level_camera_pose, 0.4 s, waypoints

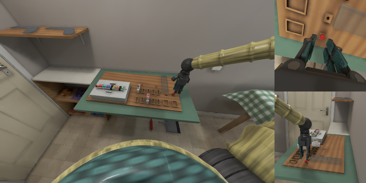R 334 542 541, 0 100 0, 14 0 99, 32. Base. Head -12 46. Camera 628, 0 72 69, 100 0 0
R584636385500600500514500599032 B500500500 E500500

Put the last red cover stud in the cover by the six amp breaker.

R584645386500600500514500599032
